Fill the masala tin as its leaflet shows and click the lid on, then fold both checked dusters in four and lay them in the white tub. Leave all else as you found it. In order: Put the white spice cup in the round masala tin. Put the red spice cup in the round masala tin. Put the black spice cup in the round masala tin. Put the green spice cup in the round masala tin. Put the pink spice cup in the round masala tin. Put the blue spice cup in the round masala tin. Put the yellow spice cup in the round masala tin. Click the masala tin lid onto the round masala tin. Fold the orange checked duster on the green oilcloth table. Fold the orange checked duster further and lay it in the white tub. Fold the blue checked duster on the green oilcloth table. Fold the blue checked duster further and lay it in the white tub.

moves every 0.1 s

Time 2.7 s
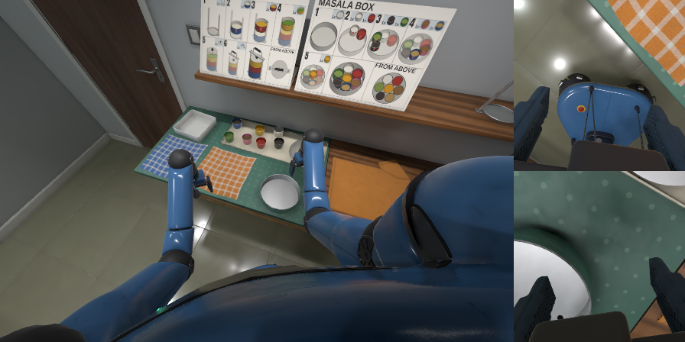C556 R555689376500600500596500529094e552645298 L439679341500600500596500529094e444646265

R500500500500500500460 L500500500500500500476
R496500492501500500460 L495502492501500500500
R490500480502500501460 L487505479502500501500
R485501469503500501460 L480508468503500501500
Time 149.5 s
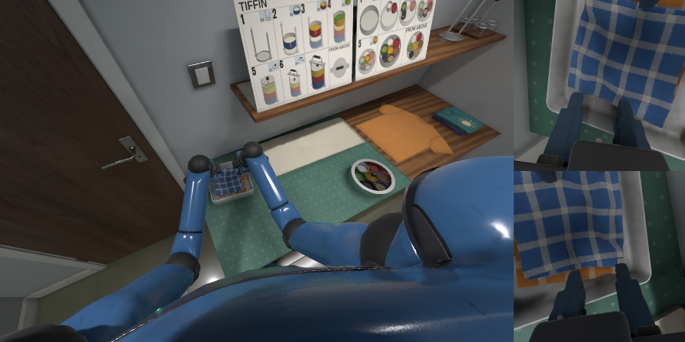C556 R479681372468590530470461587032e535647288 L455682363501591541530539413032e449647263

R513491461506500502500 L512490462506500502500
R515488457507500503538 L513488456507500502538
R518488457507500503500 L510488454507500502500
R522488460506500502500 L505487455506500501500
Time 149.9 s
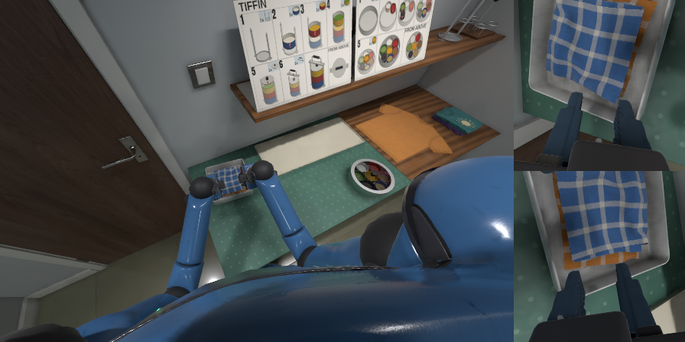C556 R487676355465585539472451582041e544653270 L459676345499586550529549417041e449653244

R524488462505500501500 L501487455505501500500
R526488464504500501500 L499488455505501500500
R527487464504500502500 L498487455505501500500
R526487466504500502500 L498487457505501500500
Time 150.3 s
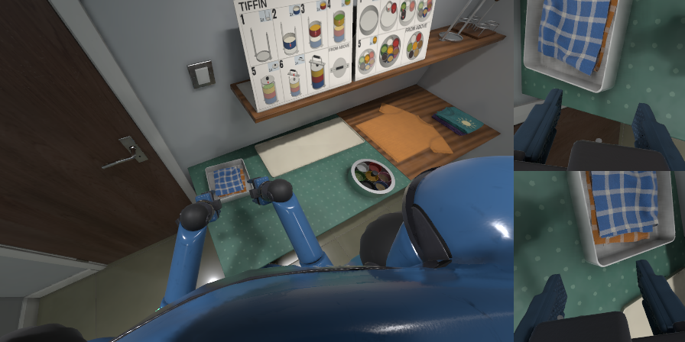C556 R499670338463581545473445579070e556653250 L459670324499582557527555421070e446653221

R521490472504500501500 L498490465504501500500
R515493480 L499493475503501500500
R507497491501500500500 L499497488
R502500498
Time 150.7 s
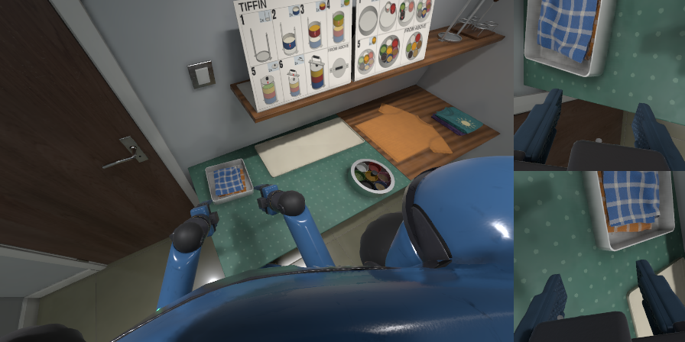C556 R504668331462579548474442577070e562650239 L459668316500580560527558423070e442651208

R500501501 L500500501
L500500500
hold
hold
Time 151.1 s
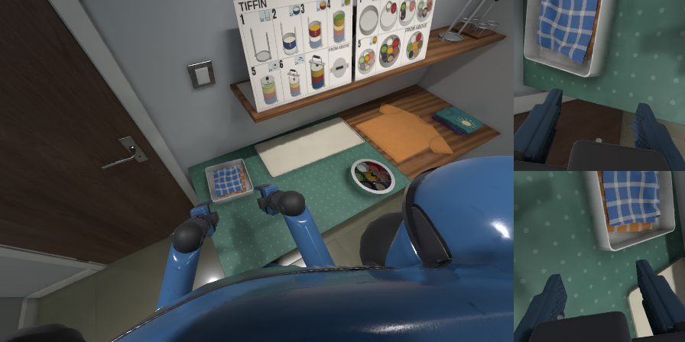C556 R504668331462580547474442577070e562650238 L459668315500580560527558423070e442651208

hold
L500501500
hold
hold
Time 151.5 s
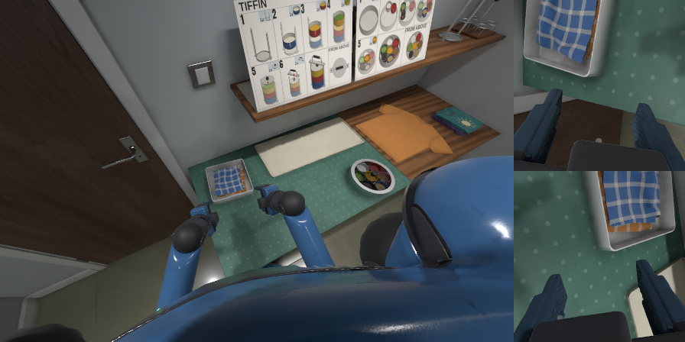C556 R504668331462580547474442577070e562650238 L459668315500580560527558423070e442651208

hold
hold
hold
hold
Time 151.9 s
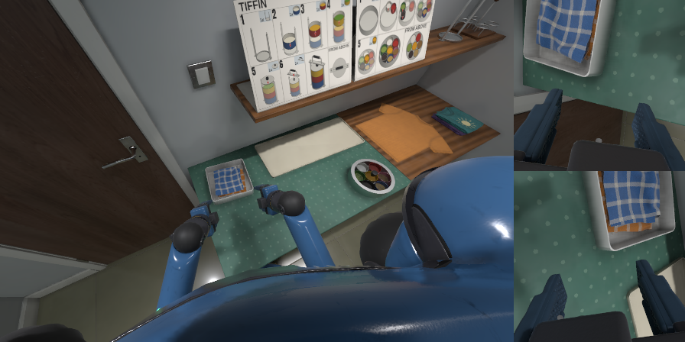C556 R504668331462580547474442577070e562650238 L459668315500580560527558423070e442651208

hold
hold
hold
hold
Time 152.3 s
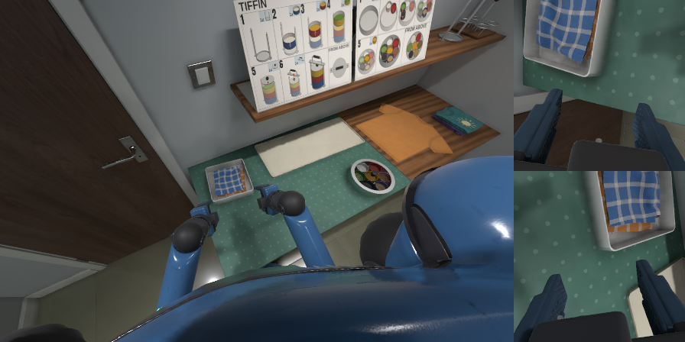C556 R504668331462580547474442577070e562650238 L459668315500580560527558423070e442651208

hold
hold
hold
hold
